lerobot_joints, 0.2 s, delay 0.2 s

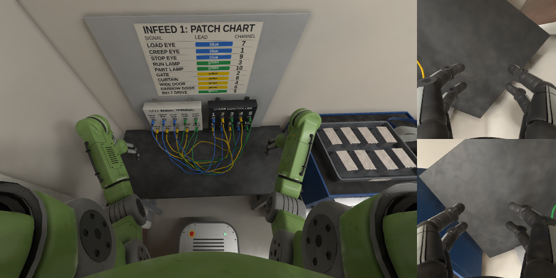R joints 20 -7 42 82 113 157 28, 452 -333 127, 0 0 -100, 44 90 0, 69, tips 19 -43 147, 18 42 147, -18 42 146, -18 -43 147. L joints 29 -16 58 69 122 145 34, 422 387 126, 0 0 -100, -51 86 0, 70, tips 19 42 147, 18 -43 146, -18 -43 147, -18 43 147. Torso joints 836. Base. Head 0 57. Camera 103 0 809, 54 0 -84, 0 -100 0
{"right_j1.pos": 20.3, "right_j2.pos": -7.2, "right_j3.pos": 41.6, "right_j4.pos": 81.8, "right_j5.pos": 112.8, "right_j6.pos": 156.6, "right_j7.pos": 28.5, "right_grip.pos": 55, "right_thumb_x.pos": 18.7, "right_thumb_y.pos": -42.8, "right_thumb_z.pos": 146.8, "right_index_x.pos": 18.4, "right_index_y.pos": 42.3, "right_index_z.pos": 146.8, "right_middle_x.pos": -18.4, "right_middle_y.pos": 42.3, "right_middle_z.pos": 146.5, "right_ring_x.pos": -18.4, "right_ring_y.pos": -42.6, "right_ring_z.pos": 146.7, "left_j1.pos": 29.3, "left_j2.pos": -16.3, "left_j3.pos": 58.4, "left_j4.pos": 69.4, "left_j5.pos": 122.3, "left_j6.pos": 145.2, "left_j7.pos": 33.8, "left_grip.pos": 55, "left_thumb_x.pos": 18.7, "left_thumb_y.pos": 42.3, "left_thumb_z.pos": 147.1, "left_index_x.pos": 18.4, "left_index_y.pos": -43.2, "left_index_z.pos": 146.3, "left_middle_x.pos": -18.4, "left_middle_y.pos": -42.8, "left_middle_z.pos": 147.1, "left_ring_x.pos": -18.4, "left_ring_y.pos": 42.6, "left_ring_z.pos": 147.0, "t1.pos": 835.7, "forward.pos": 0.0, "left.pos": 0.0, "turn_left.pos": 0.0, "pan.pos": 0.0, "tilt.pos": 57.3}

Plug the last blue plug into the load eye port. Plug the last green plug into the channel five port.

{"done": true}
